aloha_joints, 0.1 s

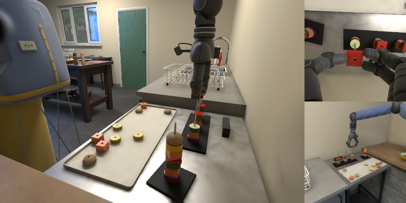R joints 116 17 -125 74 -71 31 61, 937 -142 183, 0 0 -100, 13 99 0, 31, tips 0 -28 158, 15 25 160, -15 25 160. Torso joints 657. Camera 917 -664 340, -24 91 -34, 97 25 1
[2.022, 0.305, -2.183, 1.283, -1.240, 0.537, 1.066, 0.20, 0.000, -0.028, 0.158, 0.015, 0.025, 0.160, -0.015, 0.025, 0.160, 0.657]

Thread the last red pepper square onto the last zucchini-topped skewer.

[2.019, 0.302, -2.184, 1.280, -1.240, 0.535, 1.066, 0.11, 0.000, -0.025, 0.157, 0.015, 0.023, 0.159, -0.015, 0.022, 0.159, 0.657]
